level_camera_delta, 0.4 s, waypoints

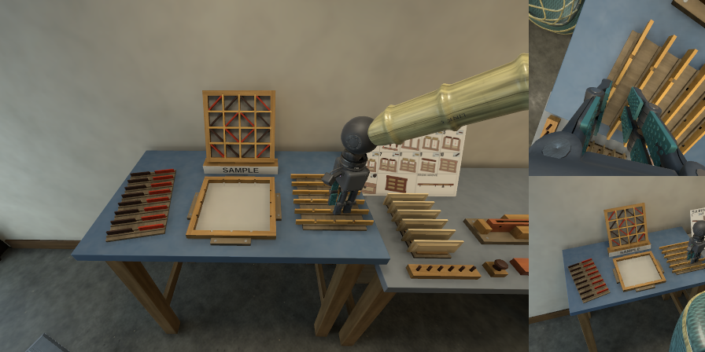R 221 505 470, 0 100 0, -19 0 98, 26. Base. Camera 603, 0 64 76, 100 0 0

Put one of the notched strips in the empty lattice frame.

R498539496500523500500 B500500500
